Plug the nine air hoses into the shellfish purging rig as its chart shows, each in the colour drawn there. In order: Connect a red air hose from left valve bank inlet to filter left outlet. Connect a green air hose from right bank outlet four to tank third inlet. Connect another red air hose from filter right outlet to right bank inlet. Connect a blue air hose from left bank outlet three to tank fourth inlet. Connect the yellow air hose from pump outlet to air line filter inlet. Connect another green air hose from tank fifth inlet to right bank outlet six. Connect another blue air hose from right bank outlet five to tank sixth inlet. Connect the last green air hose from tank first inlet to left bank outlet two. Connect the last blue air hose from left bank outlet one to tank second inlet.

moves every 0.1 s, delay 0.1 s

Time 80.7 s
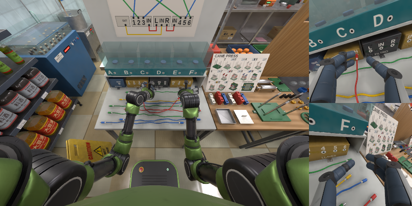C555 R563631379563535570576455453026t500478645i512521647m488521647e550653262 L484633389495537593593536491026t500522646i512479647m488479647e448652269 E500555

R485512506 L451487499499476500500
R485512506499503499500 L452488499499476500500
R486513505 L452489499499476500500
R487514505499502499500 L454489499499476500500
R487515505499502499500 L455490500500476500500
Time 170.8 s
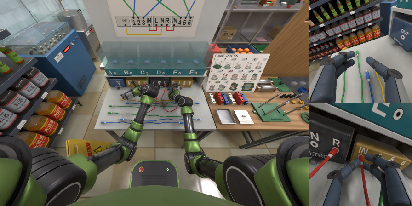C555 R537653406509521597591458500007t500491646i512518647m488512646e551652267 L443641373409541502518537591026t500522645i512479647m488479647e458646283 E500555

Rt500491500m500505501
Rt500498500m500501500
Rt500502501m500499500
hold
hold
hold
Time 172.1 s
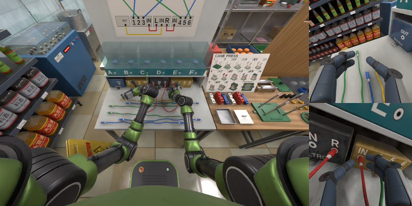C555 R537653407510521597591458500026t500478646i512521647m488521647e551652268 L443640373409541502518537591026t500522645i512479647m488479647e458646283 E500555

R500491487 L499502499
R500486480 L499504499
R505479473 L500505499
R511477469500503500500 L500505499
R517478470499509501500 L500505499
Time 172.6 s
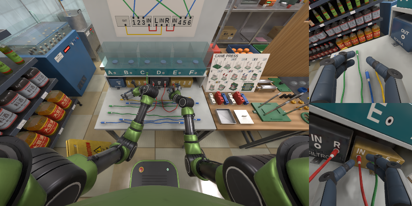C555 R537650402509521597591458500026t500478646i512521647m488521647e551653264 L443642373409541502518537591026t500522645i512479647m488479647e458646283 E500555

R519482473498516502500 L500506499
R520485476498521503500 L500507499
R522486478498523503500 L500508499
R524488479498523503500 L499508499
R525490480498523502500 L499508499
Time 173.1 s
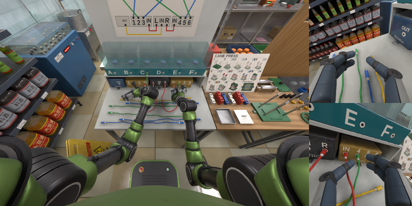C555 R546642391529524593590461482026t500478646i512521647m488521647e551654256 L443644373409540502518537591026t500522645i512479647m488479647e458646282 E500555

R526493481498524502500 L499508499
R527495481498524502500 L500508499
R528496482498524503500 L500508499
R529498483498523503500 L500507499
R529500485498523503500 L500506499
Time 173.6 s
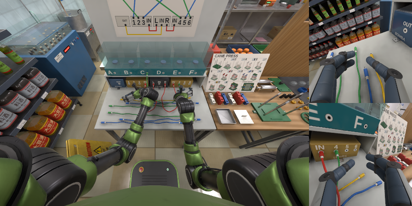C555 R558639382558528577580463453026t500478646i512521647m488521647e551654254 L443648373409540502518537591026t500522645i512479647m488479647e457647281 E500555

R528502486498523503500 L500506499
R527505487498524503500 L500506499
R526507488498524503500 L500505499
R525510490498524503500 L500504499
R523512491498523503500 L500504500
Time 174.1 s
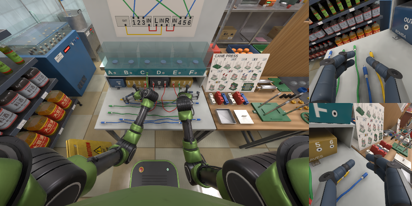C555 R570641376578534552562464430026t500478646i512521647m488521647e550654258 L443651373409540502518537591026t500522645i512479647m488479647e457647281 E500555

R521515493498523503500 L499504499
R519518494498523502500 L499504499
R516519496498523502500
R513520497498521502500 L500502499
R509516498498517502500
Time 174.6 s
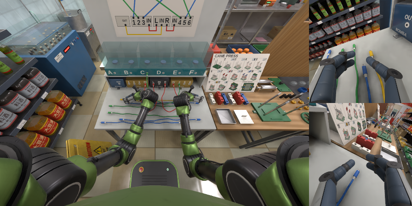C555 R580648373590538522536464414026t500478646i512521647m488521647e549652266 L443653373409541502518537591026t500522645i512479647m488479647e456647280 E500555

R506512499499512502500 L500501499
R503507499
hold
hold
R499499499
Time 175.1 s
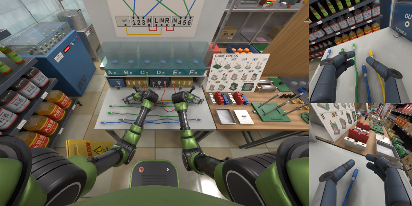C555 R583653372591540506522463410026t500478646i512521647m488521647e548651271 L443653373409541502518537591026t500522645i512479647m488479647e456647280 E500555

hold
hold
R497506499500499498500t500503499i500498499m500497499 L502506500i500501500m500501500
R494513499500497496500t500512496i500491497m500490497 L504513499t500493498i500507498m500507498
R492519499500496495500t500503499i500498499m500497499 L505518499t500497500i500504500m500504500
R492519499500496495500t500511496i500491498m500491498 L505520499500499500500t500494498i500505498m500505498
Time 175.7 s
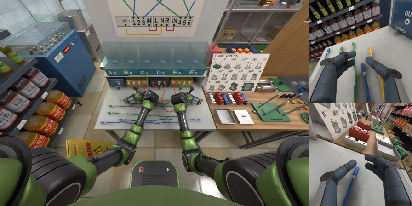C555 R581656372592538507523462410014t500485644i512516645m488516645e548651270 L444656373409541502518537591019t500519644i512483646m488482646e457647280 E500555

R494517499t500497502i500501502m500501502 L503517499t500485494i500512496m500512496
R496516499500498498500t500505499i500497500m500496499 L502515500t500498500i500502500m500502500
R498513500t500495503i500503502m500504502 L500513499t500493497i500507498m500507498
R499512499i500502501m500503501 L500511499t500508504i500493503m500494503
Rt500495502 L500508499i500494502m500494502
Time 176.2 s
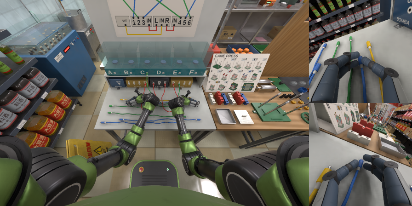C555 R580663372593534511524462411012t500486644i512515646m488514646e548652267 L445663373408540501517537591003t500510642i512490644m488489644e457647279 E500555

R500504499 Lt500509504m500493502
Rt500496501 Lt500508503m500497501
Lm500499500
Rt500496501 Lt500508503
Rt500495501 Lt500509503
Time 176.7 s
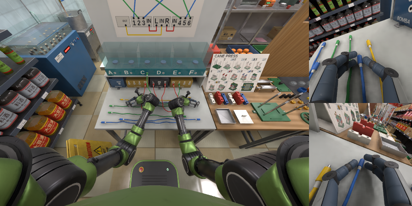C555 R580664373593534511524462411014t500485645i512516647m488516647e548652268 L446664373409541501517536592013t500514644i512484646m488483647e457648280 E500555

Rt500494501 Lt500510503
Rt500494502 Lt500511503
Rt500493502 Lt500512503
hold
Rt500493502 Lt500513503
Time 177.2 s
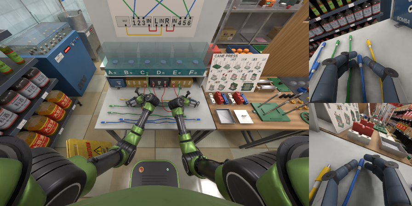C555 R580664373593534511524463411015t500485645i512516647m488516647e548652268 L446664374409541501517536592014t500514645i512484646m488483646e457648280 E500555

Rt500492502 Lt500505501i500496500m500504500
Lt500498500m500517494
Lt500481494i500497500m500517494
Rt500491503 Lt500483494m500515493
Lm500518491
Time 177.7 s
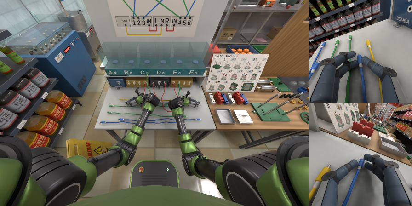C555 R580664373593534511524462411015t500485645i512516647m488516647e548652268 L446664374409541501517536592008t500509644i512480646m488488646e457648280 E500555

Rt500490503
Lt500489495m500520490
Rt500489503
hold
Rt500488503
Lm500520491
Rt500488503
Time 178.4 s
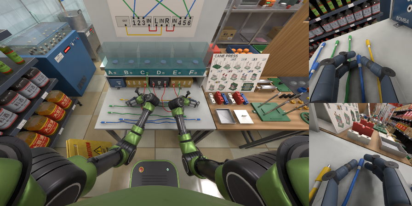C555 R580663373593534511524462411015t500484645i512516647m488516647e548652268 L446664374409541501517536592007t500508644i512480646m488487645e457647280 E500555

hold
Rt500487503
Rt500497501i500504500m500497500
Rt500504500m500483494
Rt500519494i500503500
Ri500501500m500485493
Rm500482491
Rt500512496m500479490
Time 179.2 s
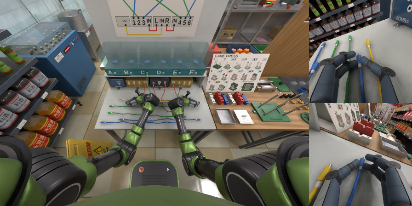C555 R579664373593534511524462411008t500491644i512520647m488512646e548652267 L446664374409541501517536591007t500508644i512480646m488487645e457647280 E500555

Rt500511496
hold
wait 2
R500496497 L498496497
R500489495 L498490495
R500482490 L499482490
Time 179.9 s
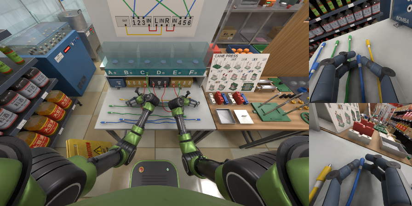C555 R579664373593534511524462411008t500491645i512520647m488511645e548652267 L446664373409541501517537591007t500508644i512480646m488487645e457648280 E500555

R500476484 L499476484
R500473472 L500473472500501500500
R500472462 L500472461
R499475451 L500476450500504500500
R499481444500499499500m500481491 L500481444500506500500
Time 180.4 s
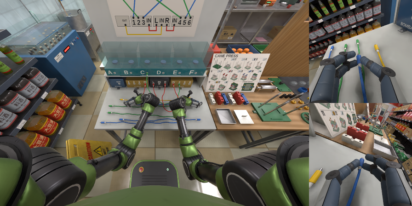C555 R579654364593535511525462411008t500490645i512520647m488510645e549653261 L446655365409541502518537591007t500508644i512480646m488487645e455649274 E500555

R499487443 L500487442500508500500
R499491447500499499500 L500491446500508501500
R499494458500499500500 L500494457500507501500
R499496470 L500497469499505501500
R499498483 L500498483
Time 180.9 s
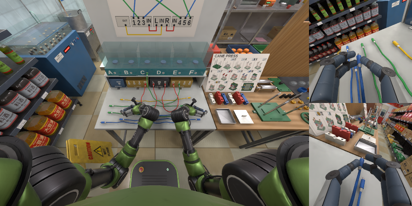C555 R579649343593534513526462411008t500490645i512520647m488510645e554654243 L446649343410541512528536589007t500508644i512480646m488487645e447654256 E500555

L500500492
hold
hold
hold
hold
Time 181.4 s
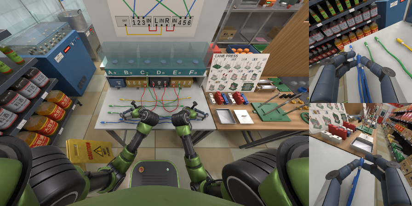C555 R579648338593534513527462412008t500490645i512520647m488510645e555654239 L446648339410541514530538588007t500508644i512480646m488487645e445654252 E500555

hold
hold
R497496502500497500500 L501496502500503500500
R492491506500493500500 L502491506500506500500
R485483511500487500500 L504484511501511500500
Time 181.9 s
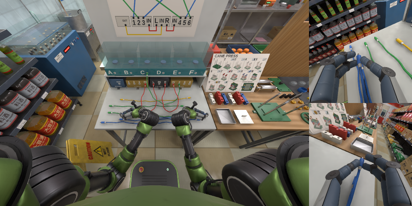C555 R578648339593534514528462412008t500490645i512520647m488510645e555654239 L446648339410541515531538587007t500508644i512480646m488487645e445654252 E500555

R479478516500483500500 L505480516500516500500
R474475520500479500500 L507477520500519500500
R471474523500478500500 L508478524500521500500
R468475525500477500500 L510480526500522500500
R466476526500477500500 L510483527500523500500
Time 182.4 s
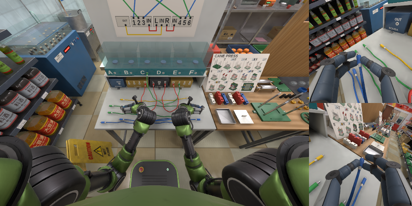C555 R568639348586534538550461423008t500490645i512520647m488510645e555654241 L449640348416541536551538577007t500508644i512480646m488487645e445654253 E500555

R465479527500476500500 L510486528500523500500
R464480527500476500500 L510489528500523500500
R464482528500476500500 L510492529500522500500
R463484529500476500500 L510495529500522500500
R463486529500476500500 L510499530500522500500
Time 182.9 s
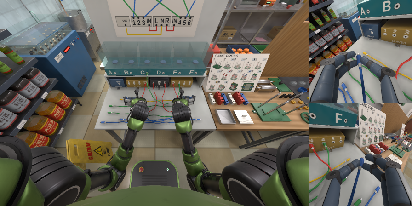C555 R553630360568535565573461444008t500490645i512520647m488510645e553654247 L454635361432541561574538556007t500508644i512480646m488487645e445654254 E500555

R463487530500476500500 L510501531500523500500
R463488530500476500500 L510504531500523500500
R464489530499476500500 L510505530500523500500
R465491529499476500500 L510508530500522500500
R466492529500476500500 L509510530500522500500
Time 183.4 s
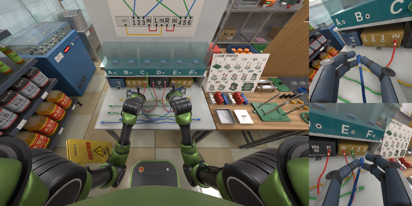C555 R537625374541535584588460473008t500490645i512520647m488510645e549654257 L459636375456541580588539529007t500508644i512480646m488487645e445654257 E500555

R468494529500476500500 L509513530500522500500
R470495528500477500500 L508514529500523500500
R472495528499477500500 L507516528500523500500
R474496528500477500500 L506518527500522500500
R475496529500478500500 L506522529500518500500m500519491
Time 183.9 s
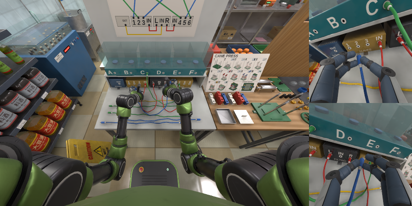C555 R522623387511536593592460505008t500490645i512520647m488510645e547652269 L463642388484541590592539499007t500508644i512480646m488488645e444653262 E500555

R476498530500482501500 L507525530500514500500
R481499530500488501500 L506522529
R486502529 L503517526500504500500
R493504525500498500500 L502511522
R497504521 L501507518
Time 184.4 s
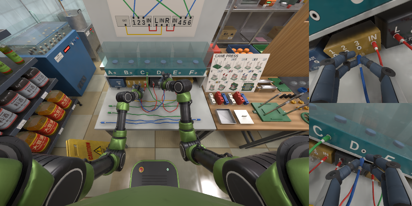C555 R514623399492536593589461523008t500490645i512520647m488510645e546648282 L466651400498541591591539484007t500508644i512480646m488488645e444651270 E500555

R499503513 L501504511
hold
L500499501
hold
hold
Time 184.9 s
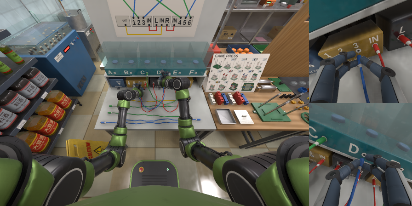C555 R513624404491536593589460523008t500490645i512520647m488510645e546646286 L466653405498541591591539484007t500508644i512480646m488488645e444650275 E500555

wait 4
R501499499
hold
R501500499
hold
hold
R501499500499500502500 L500499500499500498500
R501498501498500504500 L499499502498501496500
R502498504496500506500 L499499504497501493500
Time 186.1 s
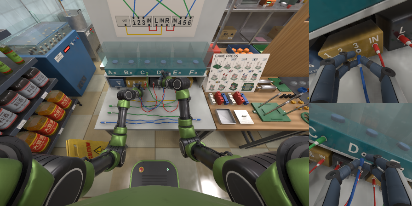C555 R513624404491536593589462524008t500490645i512520647m488510645e546646286 L466653405499542591591538484007t500508644i512480646m488488645e444650275 E500555

R503497505496500508500 L499499506497501491500
R503497505496500508500 L499499506497501492500
R502498504497501507500 L499498505497501493500
R502499504498501510500 L499499504498501490500
R502499505499500510500 L498498505500500490500
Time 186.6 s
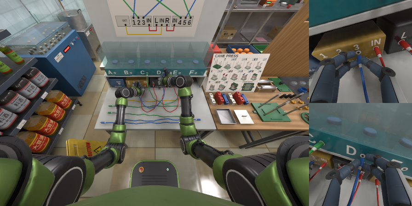C555 R514624406488540591593472525008t500490645i512520647m488510645e547645289 L466653407505546589594527481007t500508644i512480646m488488645e443649278 E500555

R501500505500500498500 L500500505503500502500
R498500505501500481500 L502500505505500519500
R496500504502500468500 L504501504506500532500
R496500504501500467500 L503501504506500533500
R499500504501500486500 L501500504504500514500
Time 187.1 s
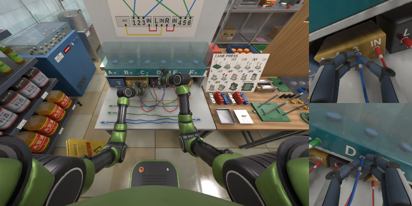C555 R514624409494541591587457525007t500490645i512520647m488510645e545643292 L466653409498542591589542482006t500508644i512480646m488488645e444649280 E500555

R502500504501500510500 L498499504503500490500
R505500504501500529500 L496499505502500471500
R506500504500500532500 L495499505502499468500
R503500501500500513500 L497499504501499487500
R500500500500500489500i500503501 L500499504501500511500
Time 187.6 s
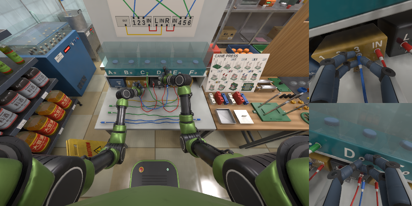C555 R515624410487539591593474524000t500496643i512517646m488501641e547644291 L465653410505539592595526484006t500507643i512480646m488489645e443649278 E500555

R496500500500500472500i500506502 L503500503501500528500
R495500501500500469500i500507502 L503501503501500531500
R498499501500500487500i500507503 L501500503501500513500
R501499501500500507500i500507503 L498499503500500493500
R502499500500500515500i500506503 L497500501500500485500
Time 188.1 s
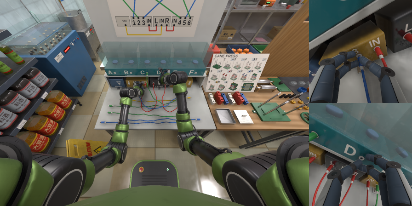C555 R514624410497540591584451524000t500496643i512520647m488501641e543642294 L466653410495538592585549484004t500506643i512480646m488491644e445649280 E500555

R501499498 L498500499i500500501
Lm500517492
Ri500507501
Ri500505500 Lm500517491
Ri500504499 Li500498500
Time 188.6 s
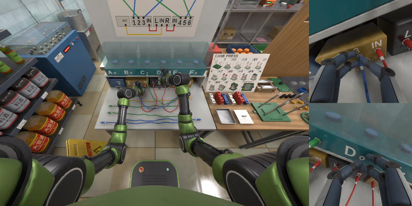C555 R514624409492540591589461524000t500496643i512522647m488501641e545643292 L466653410500538592591539484003t500507643i512481647m488492644e444649278 E500555

Ri500502499
Ri500499498 Lt500493497i500499500m500513494
Ri500496499 L500501499t500498499i500501500m500504498
Ri500496500 L500501498t500501500i500500501m500499500
Ri500498501 Lt500502500i500498500m500498500
Lt500503500m500498500
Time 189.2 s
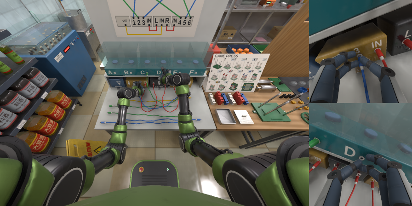C555 R514624409492540591589461524000t500496643i512520646m488501641e545643292 L466653409500538592591539484005t500507643i512481647m488490644e444649278 E500555

L500501497502500500500i500501500
L499502496504500500500i500504500
L499503494509500500500
L499503492512500500500
L499504491514500500500t500501500i500501500
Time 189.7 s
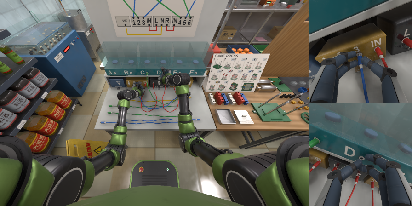C555 R514624409492540591589461524000t500496643i512520647m488501641e545643291 L465653408500534594591540486008t500510643i512482647m488488644e444650275 E500555

L498504491515501500500
L498504492513501500500m500502499
L498503494509500500500
L499502496505500500500t500499500
L500500498m500501500
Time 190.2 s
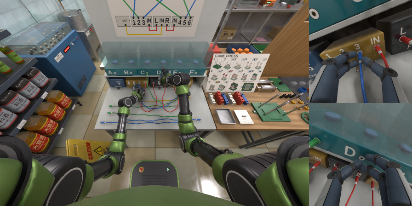C555 R514624409492540591589461524000t500496643i512520647m488501641e545643292 L465655406501517599591541493008t500511644i512483647m488488644e443652267 E500555

hold
Lt500499500
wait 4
L501500499
hold
hold
hold
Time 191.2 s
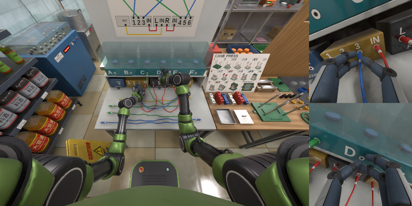C555 R514624409492540591589461524000t500496643i512520647m488501641e545643292 L465655405501515599591541493007t500510644i512483647m488489644e443652266 E500555

L499500500
hold
Lt500500499
L499500499
hold
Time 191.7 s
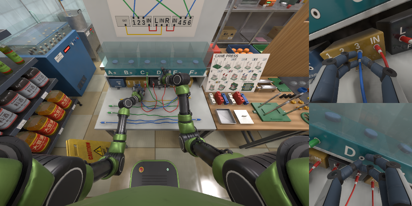C555 R514624409492540591589461524000t500496643i512520647m488501641e545643292 L465655406501515599591541493007t500510643i512483647m488489644e443652266 E500555

hold
hold
Lt500502503i500497500m500510498
Lt500492501
Lt500491500m500511497
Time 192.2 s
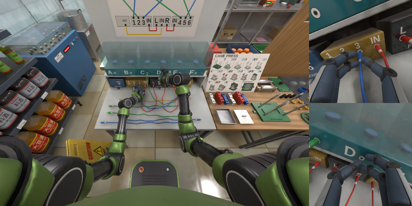C555 R514624409492540591589461524000t500496643i512520647m488501641e545643292 L465655405501515599591541493007t500511644i512482647m488492644e443652266 E500555

Lm500515494
Lm500519491
Lm500520489
Lm500520489
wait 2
L503495502492495500500
L504492502485491500500
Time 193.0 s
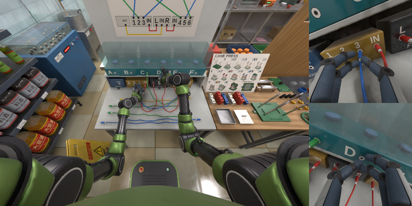C555 R514624409492540591589461524000t500496643i512520647m488501641e545643292 L465655405501515599591541493006t500509646i512480647m488492645e443652266 E500555

L503491504486491495500
L501494506492494491500
L500497510497497496500
L499498514500499504500
L499498520501500508500m500508495
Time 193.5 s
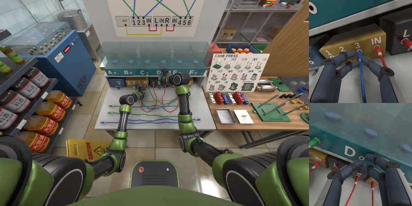C555 R514624409492540591589461524000t500496643i512520647m488501641e545643292 L466654406494530595594535495006t500509646i512480647m488493645e444652270 E500555

L498498524m500513492
L497498524m500518490
L497499518m500520489
L499498507
L501498497m500514497
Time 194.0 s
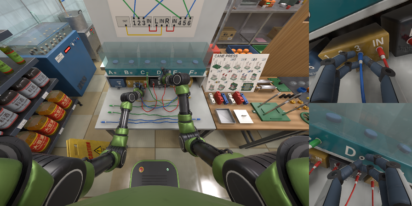C555 R514624410492540591589461524000t500496643i512520647m488501641e545643293 L465654411492530595591541495009t500513648i512480647m488495640e445650276 E500555

L502497492
L502497488
L502496490m500504500
Ri500502501 Lm500504499
Ri500504502
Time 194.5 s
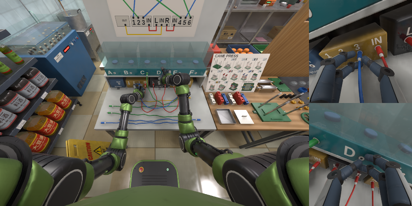C555 R514624409492540591589461524000t500496643i512518646m488501641e545643291 L465654406492530595591541495003t500510647i512480647m488500642e444651270 E500555

Ri500505502 L500497497
L500497498m500502497
Ri500504501
Ri500504500 Lm500501498
Ri500503499 Lm500501500
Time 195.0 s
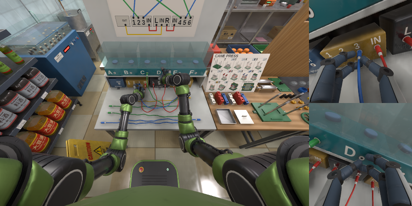C555 R514624409492540591589461524000t500496643i512520647m488501641e545643291 L466654406492529595591541495001t500508646i512480647m488499642e444651270 E500555

Rt500489502i500494499m500514505 Lt500508499i500506500m500486506
R501499497t500481502i500499500m500521505 Lt500518499i500499500m500475506
R501499494t500484502m500519504 L499497497t500520499m500473505
R502499490 Lt500516499m500484502
R503500488i500502500m500504501 Lt500509499m500498500
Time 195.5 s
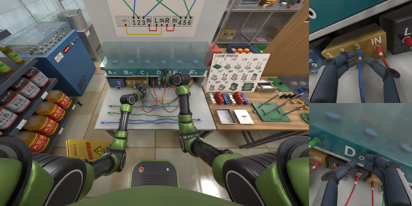C555 R514624408492540591589461524020t500481645i512519647m488517646e545643291 L466654406492529595591541495024t500521645i512481647m488479647e444651270 E500555

R504500484 L501500498m500504499
R505500482 Lt500502500m500505499
R507500478 Lt500500501
R509502476500501500500 L501499498t500498501
R511503475500503500500 L501499498t500497501
